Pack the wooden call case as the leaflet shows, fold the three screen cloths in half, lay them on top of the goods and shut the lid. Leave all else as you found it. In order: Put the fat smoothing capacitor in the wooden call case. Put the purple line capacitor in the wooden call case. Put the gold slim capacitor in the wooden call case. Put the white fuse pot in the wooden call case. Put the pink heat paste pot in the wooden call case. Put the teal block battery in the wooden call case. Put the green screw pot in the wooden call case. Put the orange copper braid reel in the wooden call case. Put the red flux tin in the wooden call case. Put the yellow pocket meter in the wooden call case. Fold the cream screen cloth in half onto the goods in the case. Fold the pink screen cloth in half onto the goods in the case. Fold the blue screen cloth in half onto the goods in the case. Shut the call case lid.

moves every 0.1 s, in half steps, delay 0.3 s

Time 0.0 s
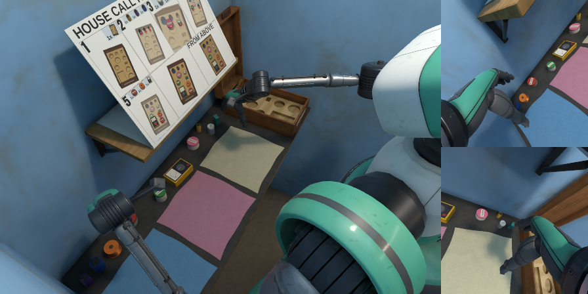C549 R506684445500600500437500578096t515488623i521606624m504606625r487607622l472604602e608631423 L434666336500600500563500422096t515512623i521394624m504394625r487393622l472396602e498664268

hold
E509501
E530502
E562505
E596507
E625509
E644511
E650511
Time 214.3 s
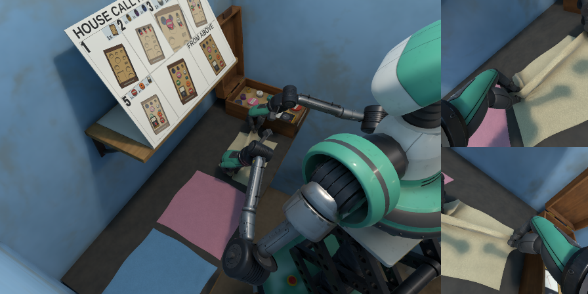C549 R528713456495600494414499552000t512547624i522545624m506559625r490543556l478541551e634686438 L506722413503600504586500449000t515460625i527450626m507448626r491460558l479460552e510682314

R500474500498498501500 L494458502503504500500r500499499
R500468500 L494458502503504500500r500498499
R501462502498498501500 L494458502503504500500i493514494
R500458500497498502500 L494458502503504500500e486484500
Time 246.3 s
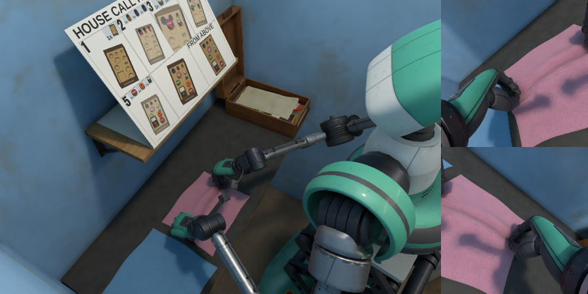C549 R495724396496600495415499552000t517543621i522554625m506556624r490543556l478542551e594685425 L469725353503600505586500448000t515456622i523447625m506446624r490460564l479461558e535680267

Ri497486494m499489494
Ri497485494m499488494 Lt499497500
Rt501521491 Lt500495498i498503499m499505497
L502498499t500500499i499499500m499500498
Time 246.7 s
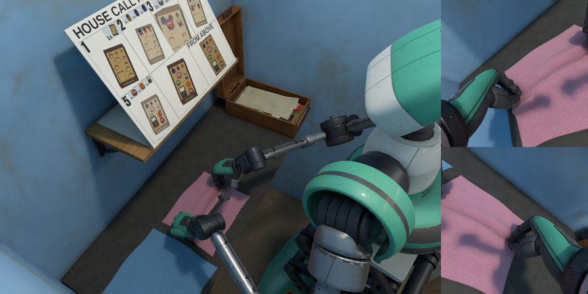C549 R494723396496600495415499552000t517543622i523553625m506555624r490543556l478542551e594684425 L469724354503600505586500448000t516457624i525449626m507448626r490460566l479461560e534680267

Rt501521490i497485493 L502490499t500513501i500489501m501487500
R500502500m499492496 L501482502t499524500i500479500m501475501
Rt503518491i498485493 L501480504503500501500t499524500m500480500
L501486504i499485499m499486499
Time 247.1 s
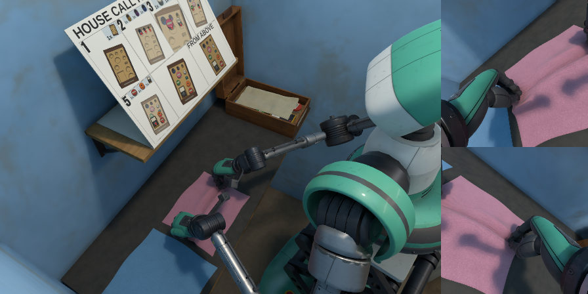C549 R494723396496600495415499552000t517544622i522552625m506554624r490543556l478542551e594685425 L469724354503600505586500448000t515456625i525449626m507450626r490460566l479461560e534680267

L503494501
Ri497484493 Li499496500
hold
hold
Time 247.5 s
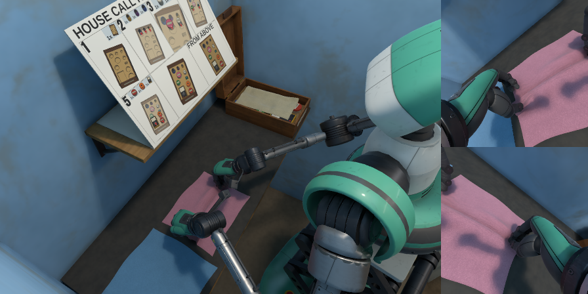C549 R495724396496600495415499552000t516548621i523552626m505549622r490543556l478542551e594685425 L469721354503600506586500448038t515480625i525428626m507427626r490460566l479461560e534679266

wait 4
R500494500
R500490500
R500484500
R500484500
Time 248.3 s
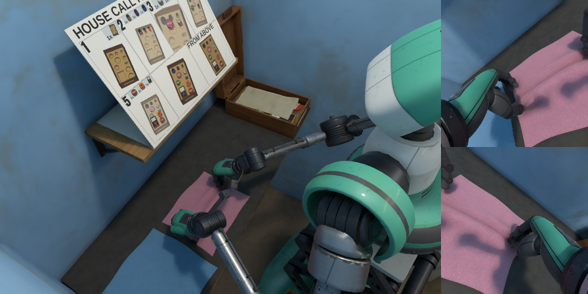C549 R494724396496600495415499552000t516548621i524551626m505548622r490543556l478542551e594685425 L469720354503600506586500448044t515483625i524424626m506424625r490460566l479461560e534679266

R500482500
R500482500
R500484500t501510496i497489496m500497499r500501498l500501499
R500486500t500501499i499493498m500501501l500501498
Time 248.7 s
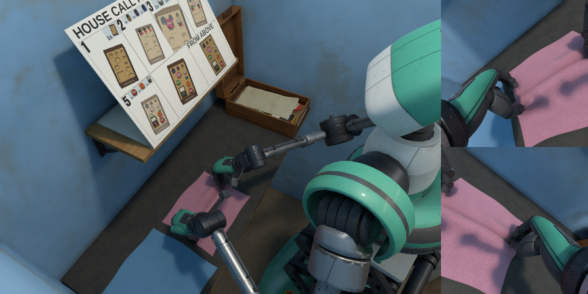C549 R494721396496600495415499552000t516548621i524551626m505548622r490543556l478542551e594684425 L469720354503600506586500448044t515483625i524424626m506424625r490460566l479461560e534679266

R500490500t499494502i500497500m500505503
Rt499495501i500498499m500504502r500499502l501499501
Rr500498504l501498503
Rr500498504l501498504
